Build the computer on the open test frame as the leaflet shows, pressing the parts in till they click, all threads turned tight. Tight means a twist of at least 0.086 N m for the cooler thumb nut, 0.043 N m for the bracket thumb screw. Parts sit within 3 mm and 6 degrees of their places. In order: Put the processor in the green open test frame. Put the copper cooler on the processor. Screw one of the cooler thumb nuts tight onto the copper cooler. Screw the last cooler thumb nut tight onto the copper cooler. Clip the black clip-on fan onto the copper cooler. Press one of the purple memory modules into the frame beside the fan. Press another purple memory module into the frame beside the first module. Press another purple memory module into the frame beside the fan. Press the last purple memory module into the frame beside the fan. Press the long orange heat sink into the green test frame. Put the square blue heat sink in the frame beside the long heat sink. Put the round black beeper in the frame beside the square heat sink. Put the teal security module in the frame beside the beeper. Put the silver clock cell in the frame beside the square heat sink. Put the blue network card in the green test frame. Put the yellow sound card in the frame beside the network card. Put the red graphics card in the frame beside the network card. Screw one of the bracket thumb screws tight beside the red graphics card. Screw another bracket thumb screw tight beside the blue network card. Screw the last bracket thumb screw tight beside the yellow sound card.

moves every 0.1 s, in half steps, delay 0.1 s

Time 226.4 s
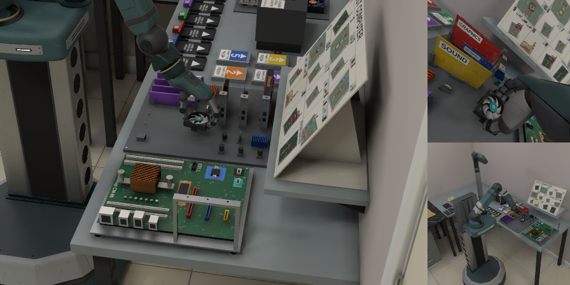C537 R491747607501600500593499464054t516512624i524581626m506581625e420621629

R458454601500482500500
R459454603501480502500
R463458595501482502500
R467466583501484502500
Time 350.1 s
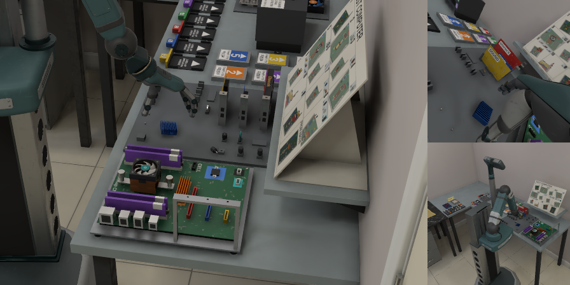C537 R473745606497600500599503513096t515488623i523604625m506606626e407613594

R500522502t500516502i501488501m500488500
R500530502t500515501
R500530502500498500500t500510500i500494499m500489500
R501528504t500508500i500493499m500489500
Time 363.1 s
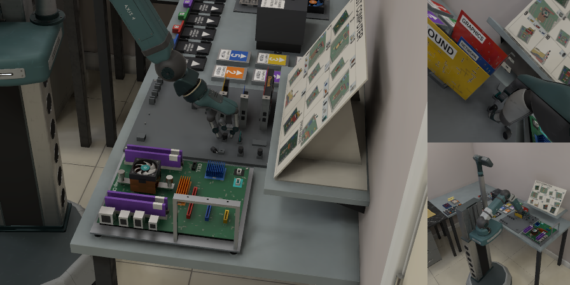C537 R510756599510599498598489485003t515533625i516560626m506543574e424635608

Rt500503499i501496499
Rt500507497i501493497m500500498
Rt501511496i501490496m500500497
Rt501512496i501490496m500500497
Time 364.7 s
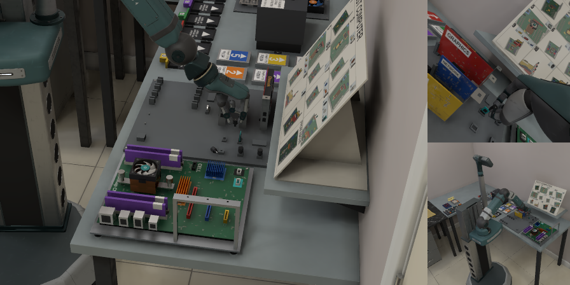C537 R516743597510599498598489485001t515535624i516557625m506544563e422630608

R502496500
hold
hold
B504500500
B515500500
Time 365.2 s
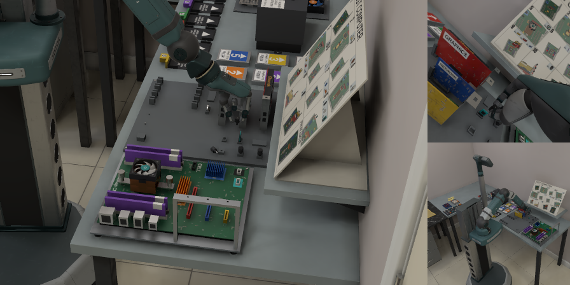C537 R517743597510599498598490485001t515535624i516557625m506545563e422630608

B531500501
B546500501
B555500501
B558500501
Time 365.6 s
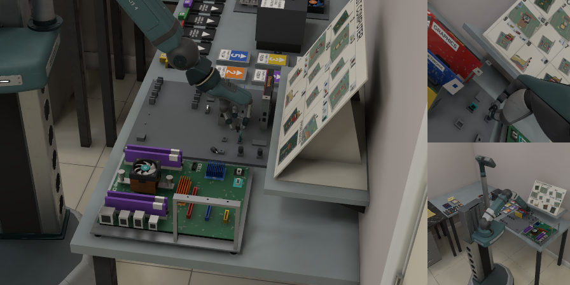C537 R517743586510599498598489486001t515535624i516557625m506545563e422630597

B555500502
B546500502
B531500501
B514500500
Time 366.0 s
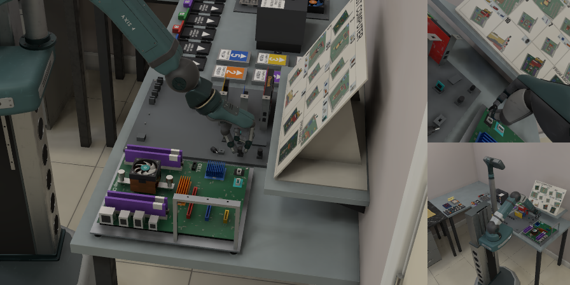C537 R518743564510599498598490486001t515535624i516557625m506545563e422630575

hold
hold
hold
Rt502511497i501490497
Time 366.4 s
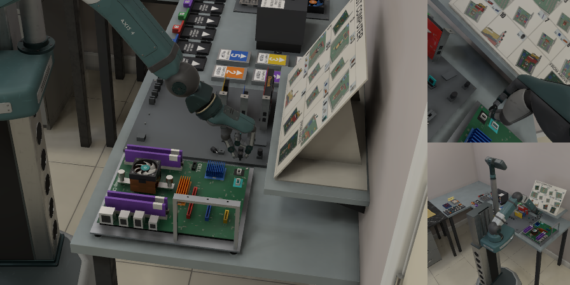C537 R518743562510599498598489486001t515535624i516557625m506545563e422630571

hold
hold
hold
R498516498
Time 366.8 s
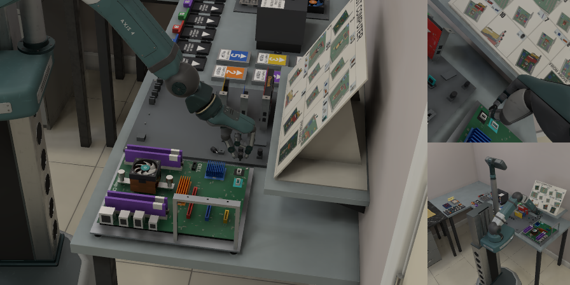C537 R518743561510599498598489486001t516535624i516558626m506545563e422630571

R498530496
R498536496
R500530498
R498522500
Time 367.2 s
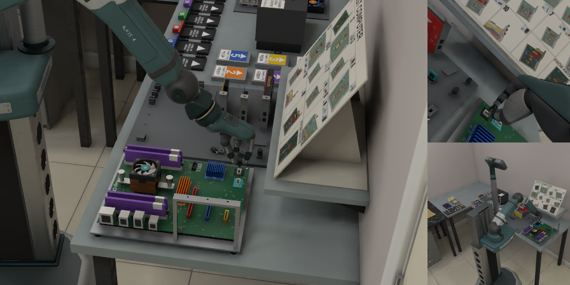C537 R518747561510599498598490486001t516535624i516558626m506545563e424633571

R500516500
hold
hold
hold
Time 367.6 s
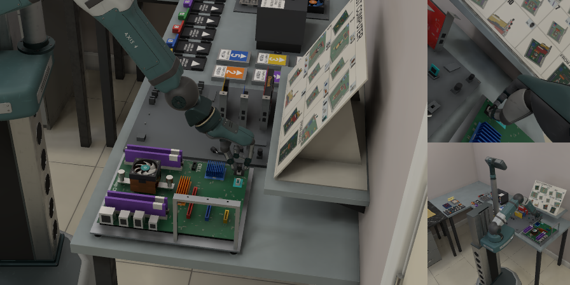C537 R518751561510599498598490486001t516535624i516558626m506545563e425636571

R498506500t502514495i503486495m500500501
R498512498t503524490i505477489
R500518498t504531485i506470484
R500520500i506470484
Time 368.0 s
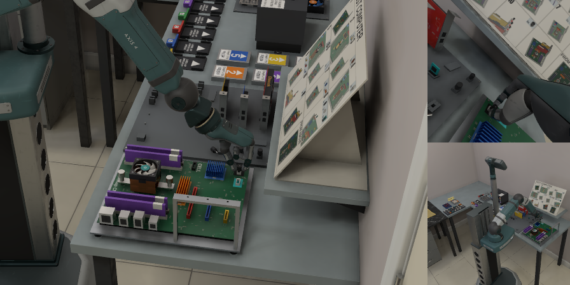C537 R517752561511599498598489486000t516536624i516557625m506545563e426636571

R500518500
Rm500500499
R500516500
hold
Rt503523491i504477490
R500510500t501508497i501492497
R500504502t500499500i500501500
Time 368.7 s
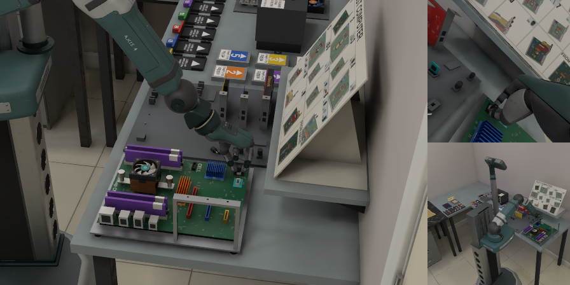C537 R517752560511599498598489486000t516536624i516557625m506545563e426637570

R500502502t500497500i500503500
R500498500t500495500i500504500
R500496500t500494500i499506500m500498503
R500492500i499506500m500499507
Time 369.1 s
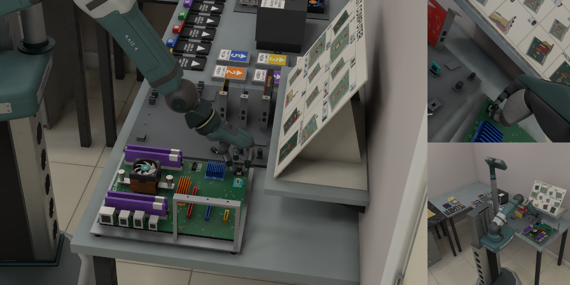C537 R517752561510599498598490486005t515532624i516560625m506545562e426636571

R498480500i500503500m500499505
R499466506t500500501i500501500m500500503
R500464536502496500500m500500502
R500472564500490500500m500500502
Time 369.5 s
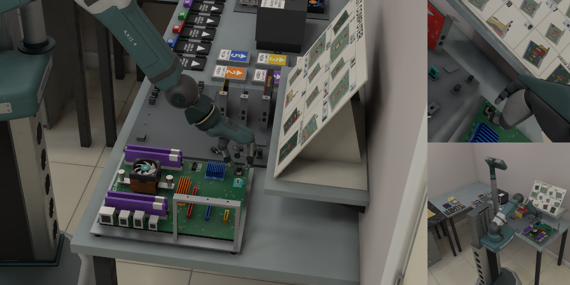C537 R517747562511599498598489486011t515528624i516566625m506543568e424632572

R501480572500488498500m500500502
R502484564500490498500m500500502
R500490548500492500500m500500502
R500494534500494500500m500500502
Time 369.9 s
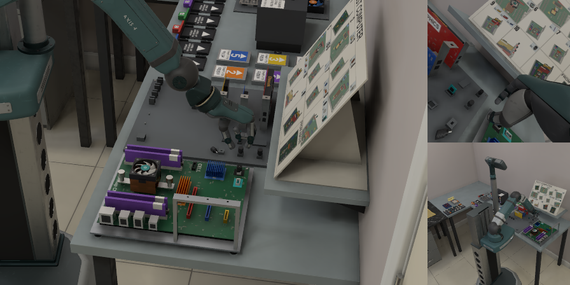C537 R518744574512599499599488493011t515529625i516566625m507543570e423630577

R500496518m500500502
Rm500500502
Rm500501502
hold
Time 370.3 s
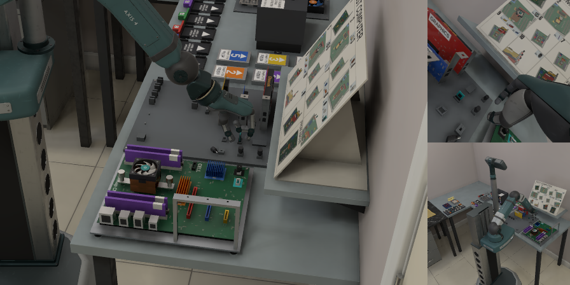C537 R518743578512599500599488495011t515529625i516566625m507543574e422630579

B500500499
B500500489
B500500471
R499500496 B500500454
B500500446
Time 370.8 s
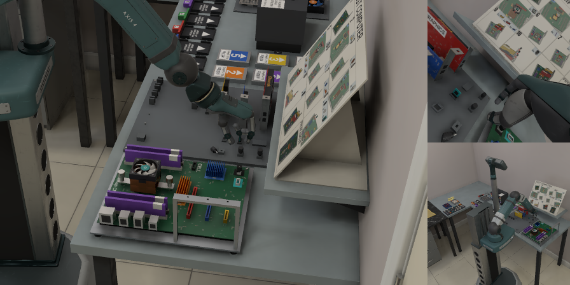C537 R517743570511599499599488490011t515529625i515566625m507543574e421630574

B500500450
B500500464
B499500485
R499500504 B491500498
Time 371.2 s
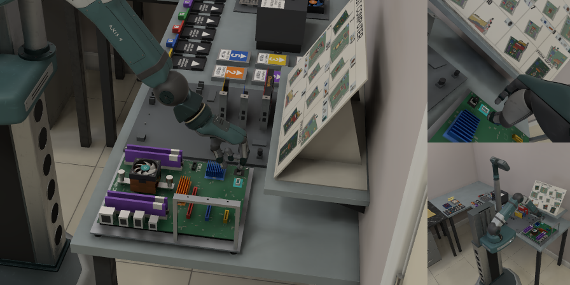C537 R512743549511599498597488478011t515529625i515566625m507544574e418630566

B477500502
R501498504 B462500501
R501498502 B450500501
B442500501
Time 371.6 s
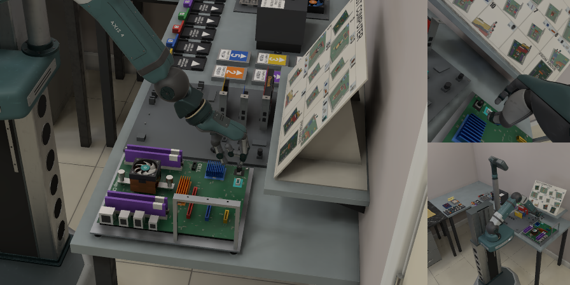C537 R514743561511599498597488478011t515529625i515566625m507544574e420630580

B439500500
B440500500
B445500500
B454500500
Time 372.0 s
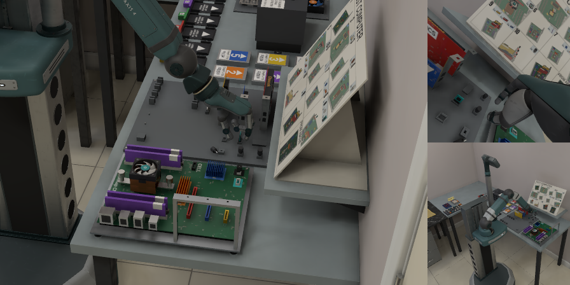C537 R517743582511599498597488478011t515529625i515566625m507544574e423630599

B467500500
B482500500
hold
hold
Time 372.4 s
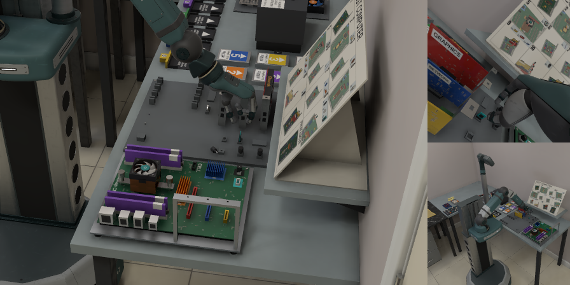C537 R519743597511599497597488478011t515529625i515566625m507544574e426630613

hold
hold
hold
hold
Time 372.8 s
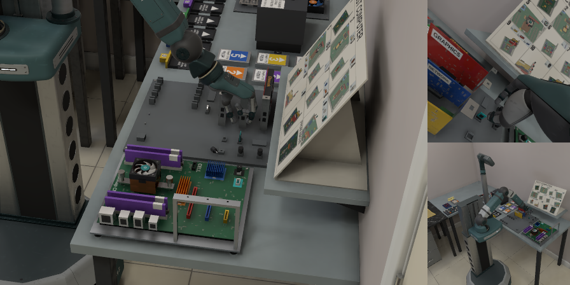C537 R519743597511599498597488478011t515529625i515566625m507544574e426630613

R500502500t500502500i500499500
R501516502t500504499i500497499
R501534502t501509498i501493498m500500498
R501542502t499500500i500499500m499500500
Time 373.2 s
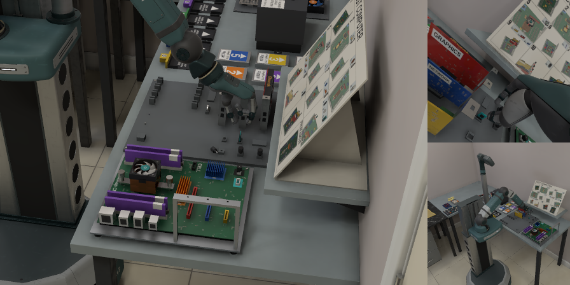C537 R519744597511599498597488478009t515530625i516565625m507544574e426630613

R498542501t499497500
R498534501i499502501m500500501
R500526500t500498500
R500514500
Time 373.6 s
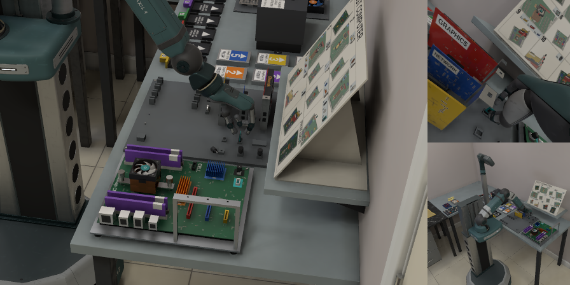C537 R519752597511599498597489478008t515531624i516563625m506543574e429636613

hold
hold
hold
R500500500t500504500i500495500
hold
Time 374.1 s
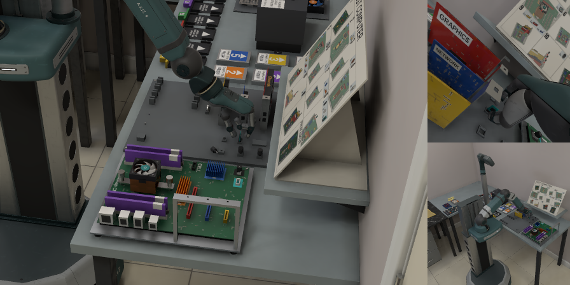C537 R519754597511599498597488478008t515530624i515563625m506543574e430637613

Rt500504500i501495500
Rt500504500i501495500
Ri501495500
Rt500504500i500495500
